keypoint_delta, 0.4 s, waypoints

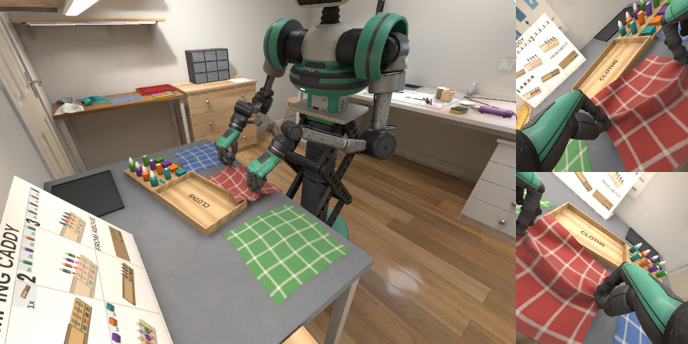R -123 468 835, 2 100 -4, -75 -1 -66, 0, tips 14 39 123, 22 47 125, 5 48 124, -10 43 56, -22 41 51. L -11 465 665, -3 100 4, 90 1 43, 0, tips 13 -43 124, 23 -43 123, 7 -52 126, -10 -43 56, -22 -42 51. Base. Camera 512, -1 52 85, 100 2 0

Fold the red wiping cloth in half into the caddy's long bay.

R498474499t504526488i497487493m499490494r500500500l500500501 L498474498501501500501501500t506472485i496508495m498515491r499501500l501501501 B500500500
